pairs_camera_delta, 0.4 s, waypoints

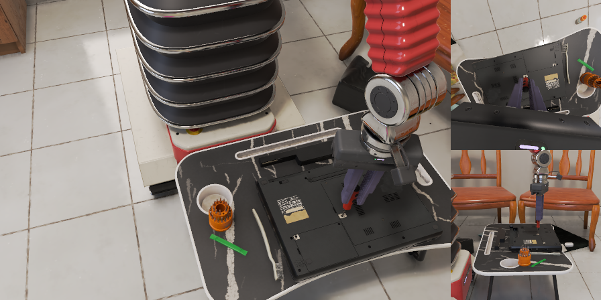R 244 88 738, 1 61 79, -100 -7 7, 16. Camera 1023, -1 -61 -79

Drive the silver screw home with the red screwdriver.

position x=+4 y=-1 z=+1 rotation rx=-0.3 ry=-28.2 rz=-37.0 grip=-10
